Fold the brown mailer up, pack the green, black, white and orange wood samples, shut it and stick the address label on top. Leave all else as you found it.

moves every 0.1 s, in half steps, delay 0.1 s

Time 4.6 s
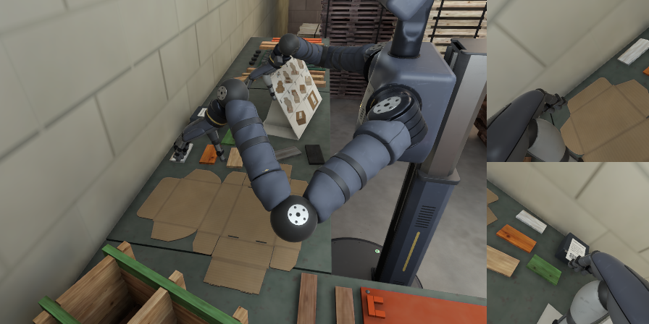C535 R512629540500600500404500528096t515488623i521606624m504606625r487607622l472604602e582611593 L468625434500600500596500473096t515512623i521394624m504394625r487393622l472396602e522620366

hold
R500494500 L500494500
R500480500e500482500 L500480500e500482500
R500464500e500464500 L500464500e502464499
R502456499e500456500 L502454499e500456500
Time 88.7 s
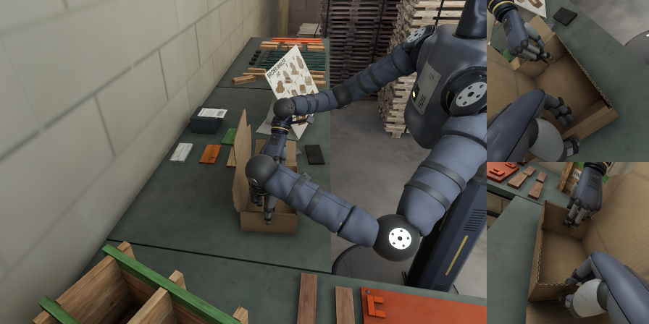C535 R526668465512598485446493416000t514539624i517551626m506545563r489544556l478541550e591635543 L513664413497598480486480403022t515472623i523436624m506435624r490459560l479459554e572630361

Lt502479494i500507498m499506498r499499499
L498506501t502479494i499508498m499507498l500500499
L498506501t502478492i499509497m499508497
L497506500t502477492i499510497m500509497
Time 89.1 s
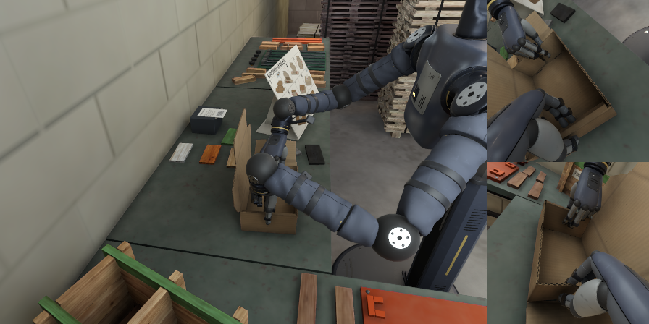C535 R526668465512598485446493416000t514539624i517551626m506545563r489544556l478541550e591635543 L513665412496598479486478403018t515469623i523437625m506436624r490458559l478459554e572630361

Lt503476491i499511497m500510497r500500499
L497506497t503475491
Lt503474490i498512496m499511496
Lt503473489m499512495r500499499l500499499
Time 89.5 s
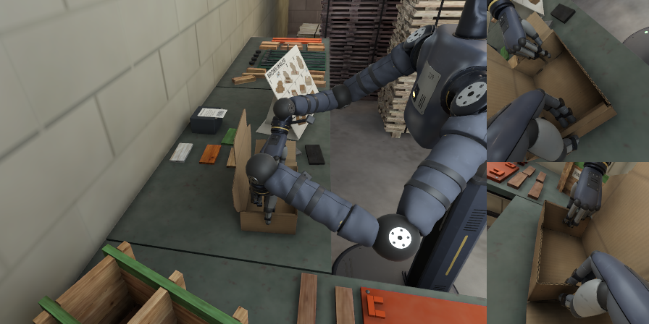C535 R526668465512598485446493416000t514539624i517551626m506545563r489544556l478541550e591635543 L512664412496598479486479403017t515468623i524437625m506436624r490458558l478459553e572630360

L497508497
L496508495t503472488i498514495m500513494
Lt503471488m500514494r500500499
Lt503470487i498515495l501500499
hold
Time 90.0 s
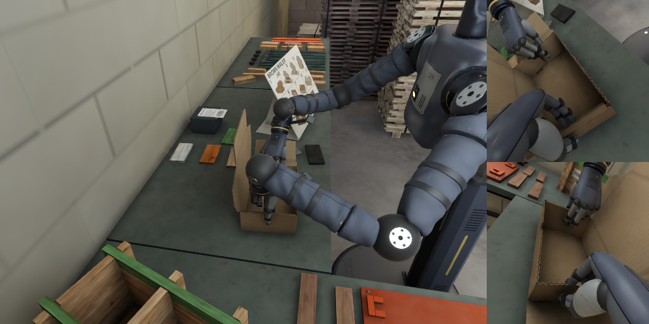C535 R526668465512598485446493416000t514539624i517551626m506545563r489544556l478541550e591635543 L512664412496598479486479403016t515468623i523438625m506436624r490457558l478458552e572630360

Lt503469486i498515494m499515493r500499499
hold
L497506497509502498500
L496506493520502496500
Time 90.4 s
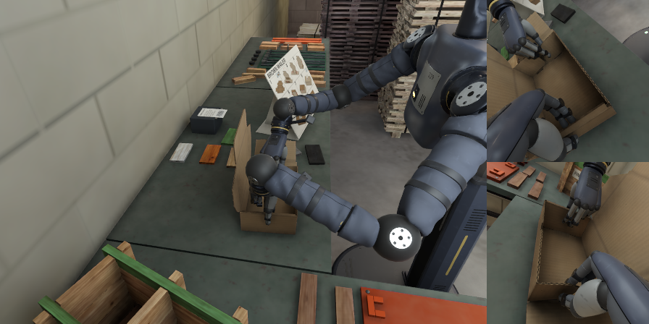C535 R526668465512598485446493416000t514539624i517551626m506545563r489544556l478541550e591635543 L512664412496598479486479403015t515468623i523438625m506436624r490457556l479458551e572630360

L496506493526500493500
L497506497527500495500
L497506497527500495500t504473488i498517494m500514494
L499504498527500495500
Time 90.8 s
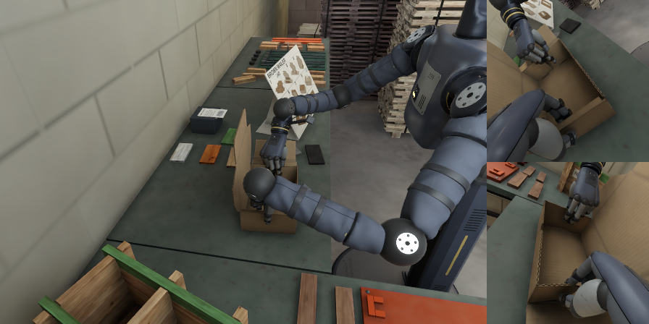C535 R526668465512598485446493416000t514539624i517551626m506545563r489544556l478541550e591635543 L512665410499600496485496401004t515460621i523441623m506441622r490457556l479458551e575631358

L497504500527500495500t503477489
L499506498526500496500
L499506498523500496500
L498506501520500496500
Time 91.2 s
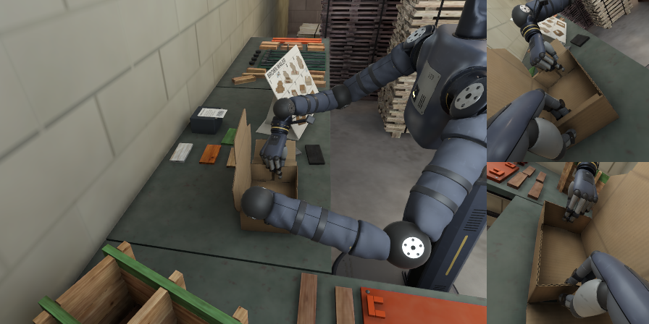C535 R526668465512598485446493416000t514539624i517551626m506545563r489544556l478541550e591635543 L512665410502599515486515402003t515459621i523441624m507441623r490457556l479458551e578633358

L498504501514500498500t503478490i497516493m498514493
hold
hold
L500508506493502501500t503481492
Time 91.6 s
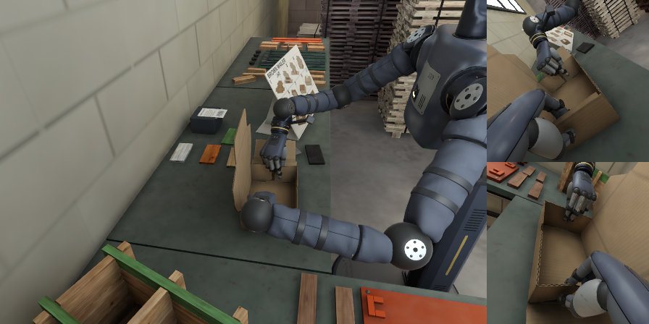C535 R526668465512598485446493416000t514539624i517551626m506545563r489544556l478541550e591635543 L512665410503597524486525404003t515459620i522441625m507441624r490457556l479458551e578634358

L498514507483502502500t502485494i499514494m498512493
L498520507480500501500t502487496i499513495m498511494
L498526507479500503500t502489497i499512496m499510495
L498532507479500503500t502490497i499510496m500508496
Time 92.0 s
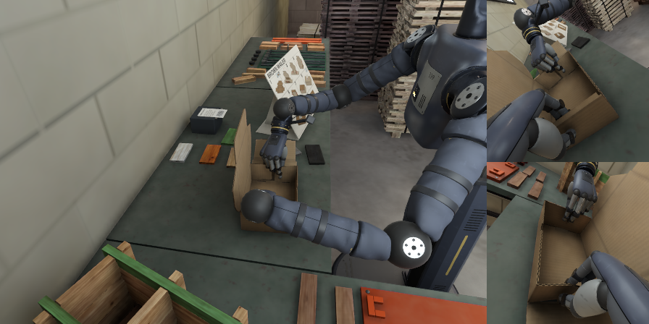C535 R526668465512598485446493416000t514539624i517551626m506545563r489544556l478541550e591635543 L512665410501599514485514402003t515460621i523441624m506441623r490457556l479458551e577633358

L498536504480498501500i499507497m500505498
L498538501484498500500t502484494i499506498m500504499
L500542500486500499500t502484494i499505498
L500542500485500497500t501485494m500503499
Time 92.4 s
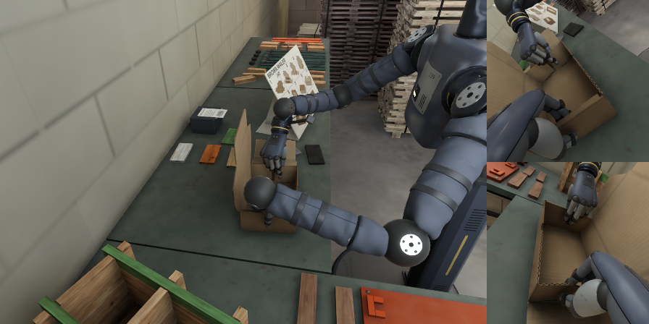C535 R526668466512598485446493416000t514539624i517551626m506545563r489544556l478541550e591635543 L512667411498600500486500401004t516463622i523444623m506443622r490456555l478458551e576633359

L500542500485500495500
L500542500486500496500t501485495
L500540500486500496500
L500538497i500504499m500502500
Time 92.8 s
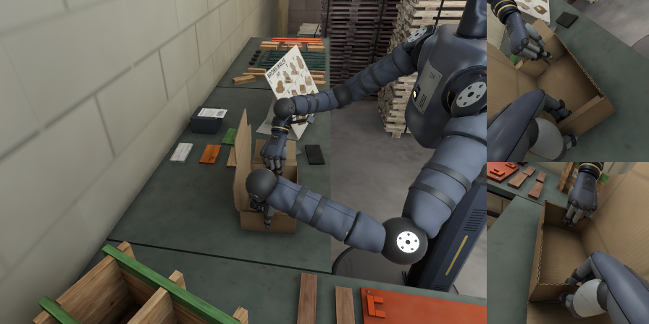C535 R526668466512598485446493416000t514539624i517551626m506545563r489544556l478541550e591635543 L512668411495599490485489402005t516464623i523445623m506444621r490457554l478458551e575632359

hold
hold
L499516493509498489500t501492498i499502500m500501500r500500501
L501500492519500489500t500500499i499500500m500500499
